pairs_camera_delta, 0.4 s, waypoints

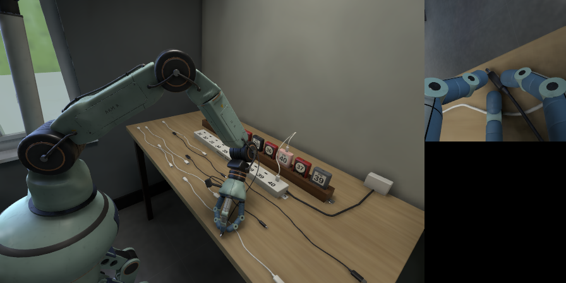R 38 268 641, -28 93 -25, 23 31 92, 18, tips 0 -18 146, 15 7 145, -15 7 146. Base. Camera 556, 3 -88 -48

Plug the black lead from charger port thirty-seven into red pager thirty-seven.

position x=-2 y=+4 z=+1 rotation rx=+0.0 ry=+0.0 rz=+0.1 grip=-8 thumb thumb_x=+0 thumb_y=+6 thumb_z=+0 index index_x=-4 index_y=-1 index_z=+1 middle middle_x=+4 middle_y=-1 middle_z=+1 | base forward=+0 left=+0 turn_left=+0.0
